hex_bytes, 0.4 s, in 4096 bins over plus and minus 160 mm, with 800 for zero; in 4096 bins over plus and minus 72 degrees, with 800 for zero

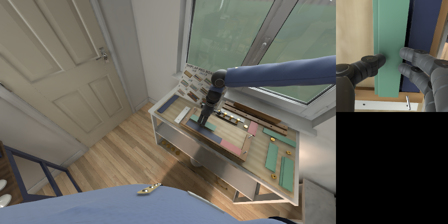R 261 682 488, 0 100 0, -60 0 -80, 22, tips 0 -22 177, 15 22 179, -15 22 179. Base. Camera 1505, 0 76 65, 100 0 0

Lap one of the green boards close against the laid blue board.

8257FB8B98027FA80CF38800800800800800800800800800800800800
